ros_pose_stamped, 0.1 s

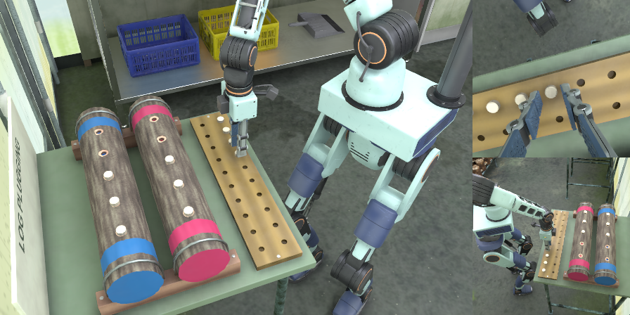R 285 -209 55, 0 0 -100, 41 91 0, 32. Base. Camera 893 420 887, -49 -51 -71, -72 69 0
pose: {position: {x: 0.2846, y: -0.2088, z: 0.0548}, orientation: {x: 0.207, y: 0.978, z: -0.002, w: 0.001}}
gripper: {position: 0.0323}
base: {forward: 0.0000, left: 0.0000, turn_left: 0.000}

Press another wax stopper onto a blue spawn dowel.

pose: {position: {x: 0.2850, y: -0.2097, z: 0.0498}, orientation: {x: 0.207, y: 0.978, z: -0.002, w: 0.001}}
